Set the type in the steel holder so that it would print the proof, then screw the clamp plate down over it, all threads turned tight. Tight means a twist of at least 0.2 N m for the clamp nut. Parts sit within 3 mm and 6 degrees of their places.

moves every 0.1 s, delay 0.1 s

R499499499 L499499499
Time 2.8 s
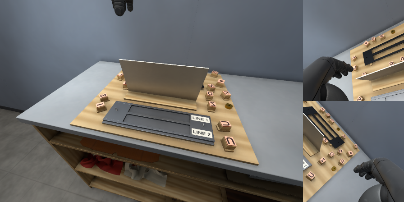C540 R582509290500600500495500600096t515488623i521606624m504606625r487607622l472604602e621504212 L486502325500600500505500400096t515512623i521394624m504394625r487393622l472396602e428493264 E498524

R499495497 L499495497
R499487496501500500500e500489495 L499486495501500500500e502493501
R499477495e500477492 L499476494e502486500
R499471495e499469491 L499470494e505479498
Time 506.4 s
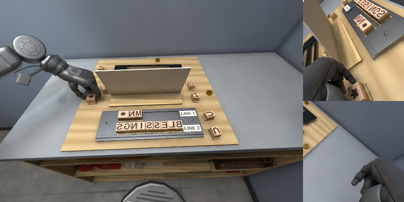C551 R609541297500600500494500600026t515519624i515575625m507543574r490540566l478539559e637542219 L435593331500600500400499495029t515484624i515423625m506457573r490460564l478461556e371547268 E507542

Lr500500502l501500502
hold
Ll501500502
L500494500l500500501
L500484500
L500478499500496499500t500498500i500502500
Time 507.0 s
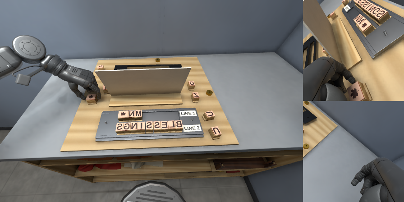C551 R609541297500600500494500600026t515519624i515575625m507543574r490540566l478539559e637542219 L435593331499600500400499495030t515484624i515422625m506456574r490460566l479461559e371547268 E507542

L500479499500488500500t500494499i500506499m500500499r500500499l500500499
L500483499500479500500t500499500i500501500m500500501r500499500l501500500
L500486499500470500500t500495500i500504500m500500499r500500499
L499490499500465500500t500501501i500499501m500500501r500500501l500500501e490497480
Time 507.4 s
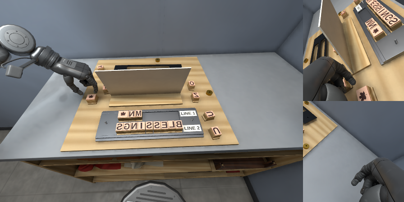C551 R609541297500600500494500600026t515519624i515575625m507543574r490540566l478539559e637542219 L435585331500600500402500479024t515481624i515426625m506456574r490460566l479461559e370546265 E507542

L499491499501463500500
L499490499501463500500i500499500
L499491499500463499500
L498493499500463499500
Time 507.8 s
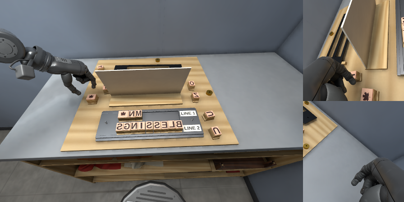C551 R609541297500600500494500600026t515519624i515575625m507543574r490540566l478539559e637542219 L435581331499600500425500433025t515481625i515425626m506456574r490460567l478461560e367545257 E507542

L496498498500462500500
L495502497500463500500
L497505498500464500500
L499506499500469499500
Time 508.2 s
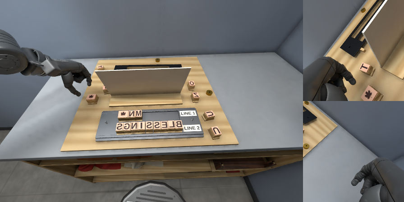C551 R609541297500600500494500600026t515519624i515575625m507543574r490540566l478539559e637542219 L433580330500600500469500405025t515481625i516426626m506456575r490460567l478461560e367545256 E507542

L500504500500476500500e505493513
L500502500500485500500e504494510
hold
L499501500
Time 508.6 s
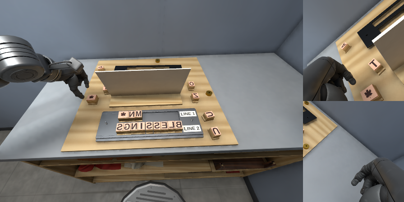C551 R609541298500600500494500600026t515519624i515575625m507543574r490540566l478539559e637543219 L433583330500600501505501400025t515481625i516426626m506456575r490460567l478461560e368544261 E507542

hold
hold
L502508500
L504517502
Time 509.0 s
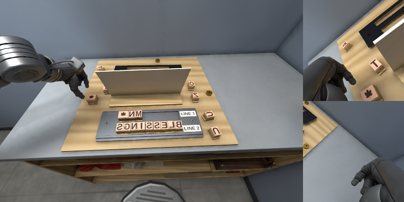C551 R609541297500600500494500600026t515519624i515575625m507543574r490540566l478539559e637542219 L433583330500600501505501400025t515481625i516426626m506456575r490460567l478461560e369544261 E507542

L505521502
L504519502
L502515501
L500511500t500496500i499503500
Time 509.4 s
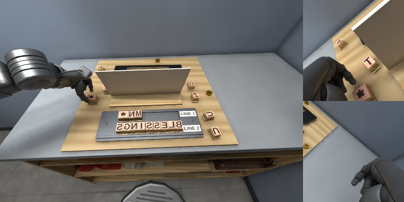C551 R609541297500600500494500600026t515519624i515575625m507543574r490540566l478539559e637542219 L435591331500600500505500400025t515481625i516426626m506456575r490460567l478461560e369545263 E507542

L499506499t500495499i500504499m500500499r500500499l501500499
L499503499t500497500i500502500m500500499l501500500
L500501500i500501500m499500500
Lm500500501
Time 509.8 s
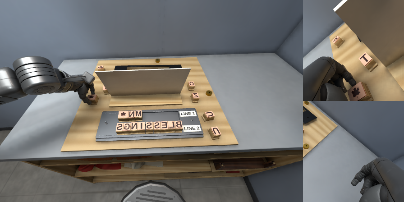C551 R609541297500600500494500600026t515519624i515575625m507543574r490540566l478539559e637542219 L435594331500600500505500400020t515477624i515429625m506456574r490460566l479461559e369546263 E507542

hold
Lt500497500i500503500
Lt500494500i500505500
Li500505500
Lt500498499i500502499
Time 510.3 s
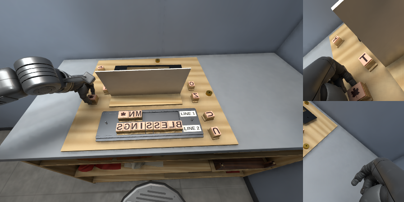C551 R609541297500600500494500600026t515519624i515575625m507543574r490540566l478539559e637542219 L435594331500600500505500400016t515475625i515431625m506457574r490460566l479461560e369546263 E507542

Lt500494498i500506498m500500498r500500499l500500499
Lt501490497i501510497m500500497r500500497l500500497
Lt501489498i501510498m500500497
Lm500500497r500500497l501500497
Lt501490498m500500497r500500497
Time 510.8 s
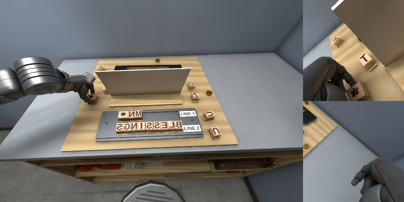C551 R609541297500600500494500600026t515519624i515575625m507543574r490540566l478539559e637542219 L435594331500600500505500400013t515473624i515432625m506456571r490460563l479461557e369546263 E507542

L499498500m500500497l501499498
L499495500m500500497r500500497l500500498
L500488500
L500480499499500500500m500500497r500499497l500500498
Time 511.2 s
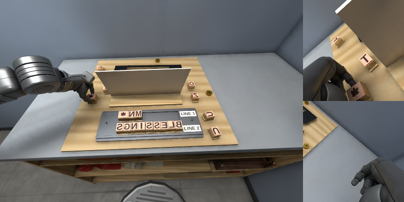C551 R609541297500600500494500600026t515519624i515575625m507543574r490540566l478539559e637542219 L435593331500600500505500400013t515473624i515432625m507456568r490460560l479460554e369546263 E507542

L497472498
Re499500500 L493468494499500500500m500500497l500499498e498491493
L486473485498500500500m500499498r499499498
L481481475497500500500
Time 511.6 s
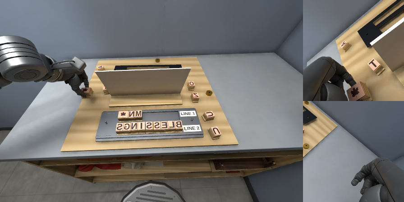C551 R609541297500600500494500600026t515519624i515575625m507543574r490540566l478539559e637542219 L433581329500600499505499400013t515473624i515432625m507456564r490459557l479460552e369543262 E507542

L487489466
L500494463498500500500m500499499r500498499l500499499
L516497466497500500500
L528499472497500500500
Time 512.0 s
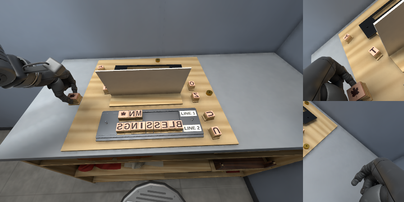C551 R609541297500600501494500600026t515519624i515575625m507543574r490540566l478539559e637542219 L431577316500600496505496400014t515473624i515432625m507455563r490458556l478459551e366545253 E507542

L536499479497500500500
L540499484497500500500e518475536
L542499489497500500500
L542499491
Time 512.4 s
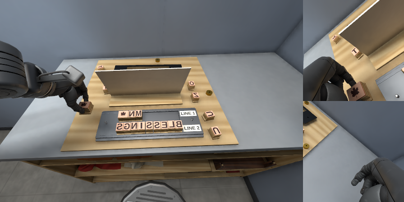C551 R609541297500600500494500600026t515519624i515575625m507543574r490540566l478539559e637542219 L445577307500600493505493400014t515473624i515432625m507455563r490457556l478459551e369539262 E507542

L542500494498500499500
L542500495497500499500
L542499497
L542499498498500500500e542478534
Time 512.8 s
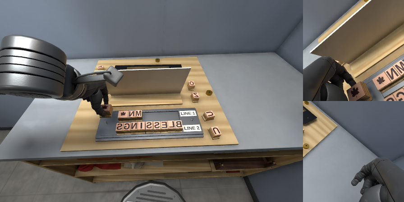C551 R609541297500600500494500600026t515519624i515575625m507543574r490540566l478539559e637542219 L463577305500599489505489401014t515473624i515432625m507455563r490457556l478459551e382529280 E507542

L542499499e543479530
L542499500498500500500
L542499501
L542500502499500499500
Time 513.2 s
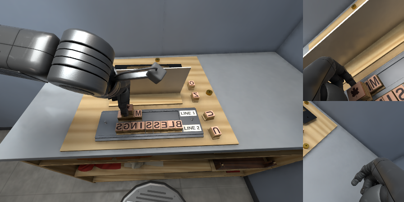C551 R608541297500600500494500600026t515519624i515575625m507543574r490540566l478539559e636542219 L481576305500599487505487401014t515473624i515432625m507455563r490457556l478459551e400520293 E507542

L541500503499500499500
L540500504
L541500505499501499500e543494511
L541501505499501499500t500490497i502510497
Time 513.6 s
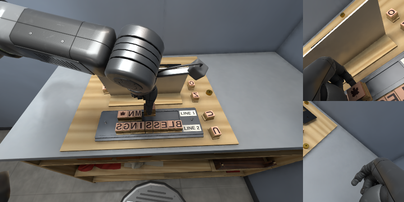C551 R608541297500600500494500600026t515519624i515575625m507543574r490540566l478539559e636542219 L498577306500599485505485401014t515473624i515432625m507455563r490457556l478459551e419518301 E507542

L540503507499500499500
L537506508
L526510508
L514512506500500500500
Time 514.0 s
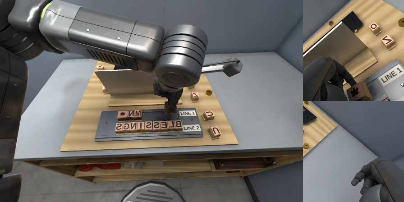C551 R608541297500600500494500600026t515519624i515575625m507543574r490540566l478539559e636542219 L514579310501599484505484401014t514473624i516433625m507455563r490457556l478459551e435518305 E507542

L504508503
L500502500
L498499499500500499500
L499499499
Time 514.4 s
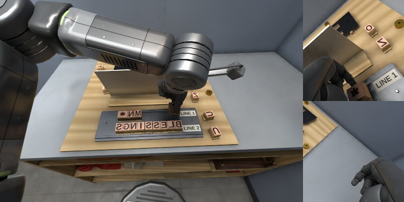C551 R608541297500600500494500600026t515519624i515575625m507543574r490540566l478539559e636542219 L517582311500599483505483401014t514473624i516433625m507455563r490457556l478459551e440520306 E507542

hold
L499503499
L498509498500499500500
L498514497
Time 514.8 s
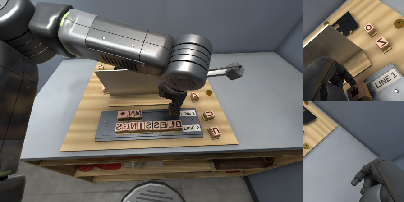C551 R608541297500600500494500600026t515519624i515575625m507543574r490540566l478539559e636542219 L517584311501599483505483402014t514473624i516433625m507455563r490457556l478459551e439521307 E507542

L499514498500499500500
L500511499
L500509499
L500506499
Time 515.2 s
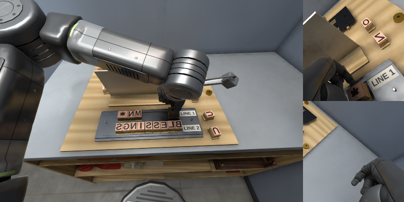C551 R608541297500600500494500600026t515519624i515575625m507543574r490540566l478539559e636542219 L517589310501599483506483402014t514473624i516433625m507455563r490457556l478459551e441524308 E507542

L500502499
L501499501
L501499502t502490498i501510498
L501499502
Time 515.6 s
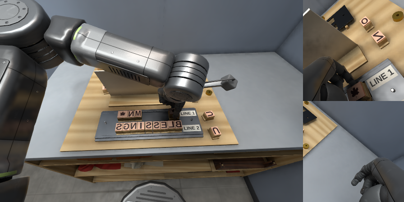C551 R608541297500600500494500600026t515519624i515575625m507543574r490540566l478539559e636542219 L517590311501599483506483402014t514473624i516433625m507455563r490457556l478459551e441524308 E507542

L500499502e503496499
L500499500502500500500
L499500499505500500500
L499501497506500500500
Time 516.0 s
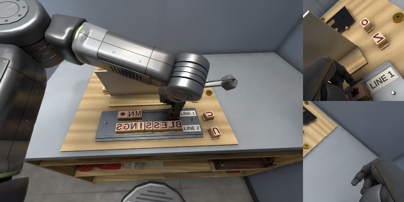C551 R608541297500600500494500600026t515519624i515575625m507543574r490540566l478539559e636542219 L518591312501599485506485401014t515473624i516433625m507455563r490457556l478459551e442523308 E507542

L499501497506500500500
L500501496506500500500t501495499i500505499
L499501496506500500500t500499500i500499500
L499500497505500500500t500501500
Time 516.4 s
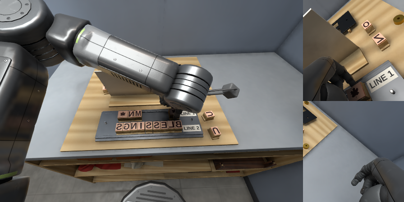C551 R608541297500600500494500600026t515519624i515575625m507543574r490540566l478539559e636542219 L518591311501600494506494400015t514473624i515432625m507455563r490457556l478459551e444522308 E507542

L499500499t500502500i500499500
Lt500502500i500499500
L498499500t500503500i500497500
Lt501503500
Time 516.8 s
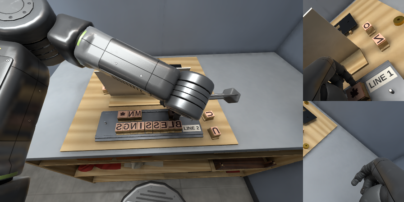C551 R608541297500600500494500600026t515519624i515575625m507543574r490540566l478539559e636542219 L518591311500600497506497400018t514476624i515430625m507455563r490457556l478459551e445522307 E507542

Lt501503500m500501504r500502504l500501503
Li500499500m500502507r500501504
L499497499i500499500m500502507r500502507l501502506
L499489499t500501500m500500506l501501504
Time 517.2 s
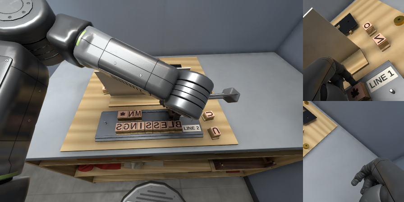C551 R608541297500600500494500600026t515519624i515575625m507543574r490540566l478539559e636542219 L518591311500600497506497400022t515479624i515428625m507456568r490458559l478460553e445522307 E507542

L498479499500498500500t500502500i500498500m500500504r500500503l500500502
L492467493500492499500t500502500i500498500m500500503r500500502l500500502
L485459487500485498500r500500502e494474488
L477453486501480498500m500500501e491467483
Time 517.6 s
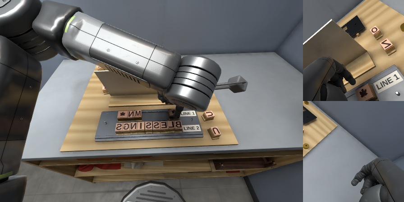C551 R608541297500600500494500600026t515519624i515575625m507543574r490540566l478539559e636542219 L516582309502600497513496401024t515480624i515426625m507457573r490459564l478461558e443518306 E507542

L472451490501478498500r500500502l501500501e486460476
L467451497502477498500l501500501e479457470
L463453505502476498500e475459467
L460459514501477498500l500500501e473466467
